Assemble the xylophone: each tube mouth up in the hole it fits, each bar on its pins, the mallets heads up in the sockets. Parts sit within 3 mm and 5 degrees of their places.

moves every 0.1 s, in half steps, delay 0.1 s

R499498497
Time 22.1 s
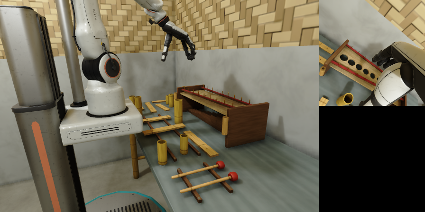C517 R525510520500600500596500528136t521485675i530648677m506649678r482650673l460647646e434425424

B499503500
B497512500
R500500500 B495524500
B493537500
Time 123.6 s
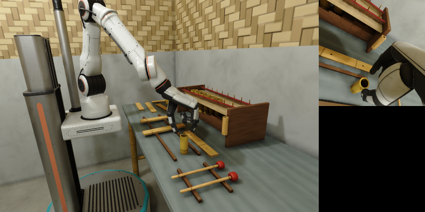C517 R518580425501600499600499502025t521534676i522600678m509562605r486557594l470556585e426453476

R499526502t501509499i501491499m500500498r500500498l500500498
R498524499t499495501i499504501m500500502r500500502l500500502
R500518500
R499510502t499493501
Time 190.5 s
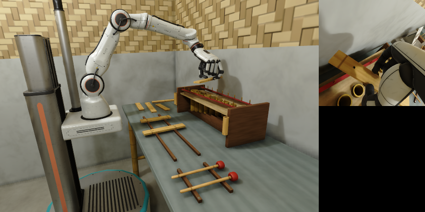C517 R572545524501600499561499421019t524539655i524594656m509564589r486560580l469560572e452464513

R472514584501546503500
R474514563503538503500
R482514540503526503500
R487516525503516503500
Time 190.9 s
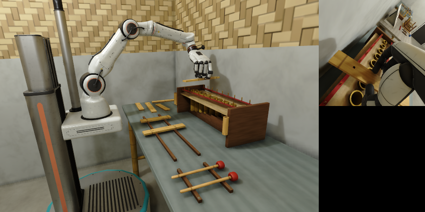C517 R567547541502600499533499406019t524539655i524594656m509564589r486560580l469560572e459472523

R488528523
R489534519501502503500
R493532510
R497522503
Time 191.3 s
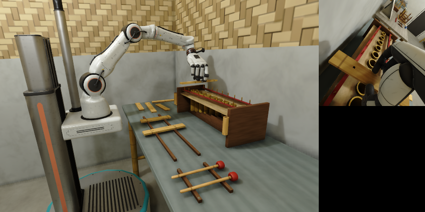C517 R565554545500600500528499404019t524539655i524594656m509564589r486560580l469560572e461475526

R498510499
hold
hold
Rt502523490i503481492r500501499
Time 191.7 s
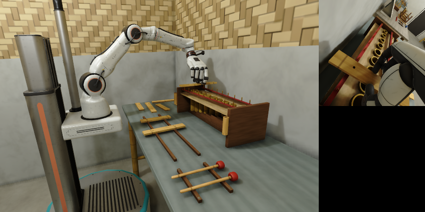C517 R565556546500600500528500404019t524539655i524594656m509564589r486560580l469560572e461475526

hold
R497498497
hold
hold
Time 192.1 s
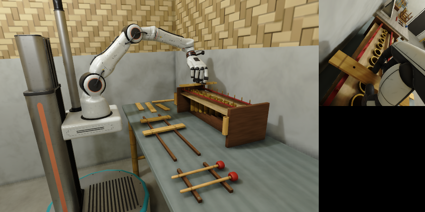C517 R565556546500600500528500404019t524539655i524594656m509564589r486561579l469560572e461475526

hold
R500504496503498499500
R500510496504498500500
R500512496
R500512496
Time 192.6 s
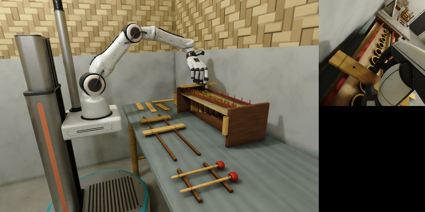C517 R565558545500600502529502404019t524539655i524594656m509564589r486561579l469560572e461475525

R499512497501500498500
R499512497
R498512499
R498516499
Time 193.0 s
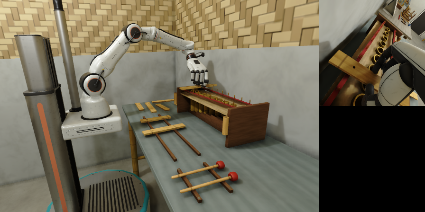C517 R565561545501600502529502404019t524539655i524594656m509564589r486561579l469560572e461475525

R499518497
R499514497
R499506497
hold
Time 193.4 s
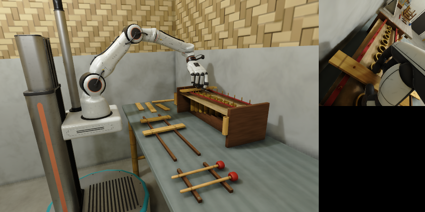C517 R565565545501600502529502404019t524539655i524594656m509564589r486561579l469560572e462475526

hold
Rt502517493i503485494
Rt501506498i501495498
Rt500499500i500501500
hold
Rt500498500i500502500
Rt500497500i500502500
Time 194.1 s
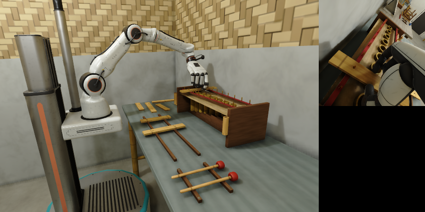C517 R565565545501600502529502404021t524537655i524596656m509564589r486561579l469560572e462475526

Rt499494501i499505500m500499502r500499502l500499502
Rt499496500m500499508r500496505
Rm500499508r500497508l501497507
Rt500500499m500500509r500499505l501498504
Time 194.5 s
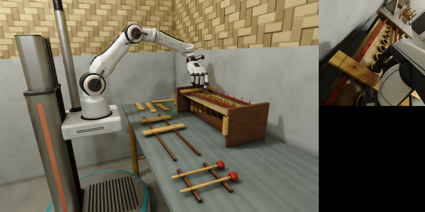C517 R565565545501600502529502404028t523533655i523601657m509563596r486557585l469558575e462475526

Rm500499508r500500503l501498507
Rm500499507r500500503l501499506
hold
Rr500500503
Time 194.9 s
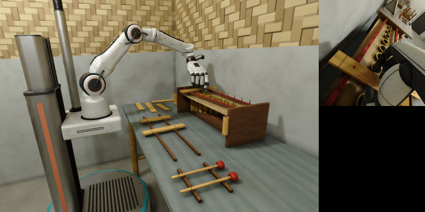C517 R565565545501600502529502404027t523533655i523601657m509562605r486557590l470555583e462475526

Rr500500503l501500501
R498496499r500500503
R498484499r500500503
R497470497
R492458492
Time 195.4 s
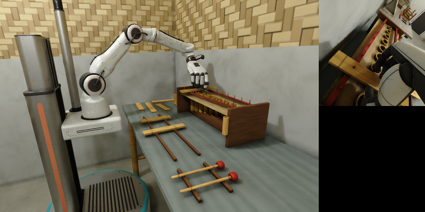C517 R565563545501600502529502404027t523533655i523601657m509562605r486557594l470555584e461475525

R484458482t500499500i500501500
R465466465
R447476448
R431486432
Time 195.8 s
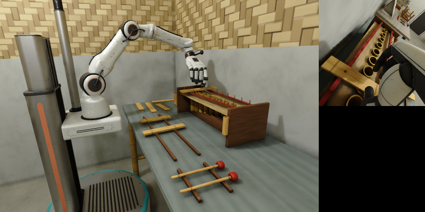C517 R560555540501600502529502404028t523532655i523602657m509562605r486557594l470555584e454467520

R424494425499498502500
R420500423
R420504423497498503500
R422506424
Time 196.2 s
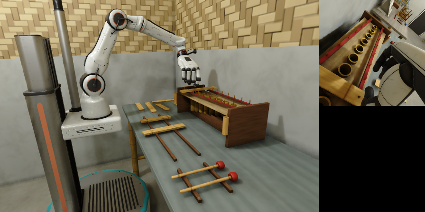C517 R544554525501600503531502405029t523532655i523602657m509562605r486557594l470555584e438456509

R421510421
R418512422497498501500
R421516426
R424524425497498503500
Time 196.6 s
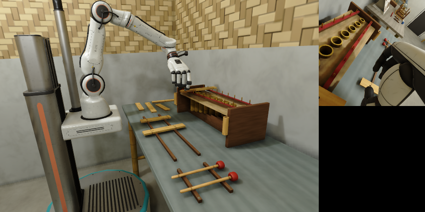C517 R527557508501600502533501405029t523532655i523602657m509562605r486557594l470555584e421450500

R428534426
R431546432
R435558439497500501500
R444574444
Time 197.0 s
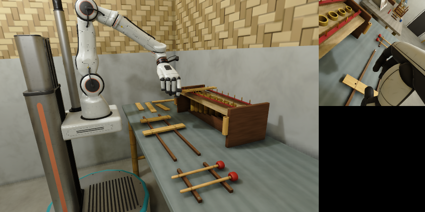C517 R511566493500600501533501406029t523532655i523602657m509562605r486557594l470555584e409449495

R453582453497500501500
R463592464
R474594475
R483588484
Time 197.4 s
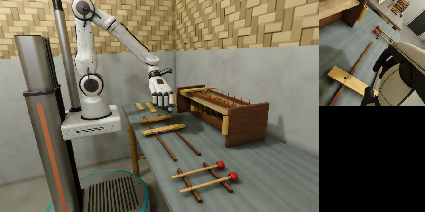C517 R501585484500600501534501406029t523532655i523602657m509562605r486557594l470555584e415449496

R491574491
R497554497
R501536498
R500516500
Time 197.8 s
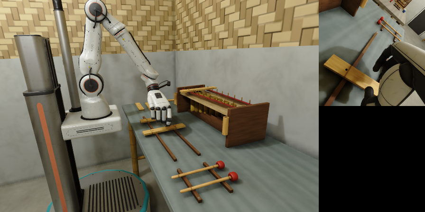C517 R500599482499600500534501406029t523532655i523602657m509562605r486557594l470555584e426451499

hold
R500498500
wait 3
R500500500
hold
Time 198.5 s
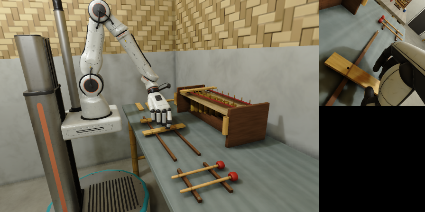C517 R500601482500600500534500406029t523532655i523602657m509562605r486557594l470555584e427451499

hold
hold
R500502500
R500506500
R500508500
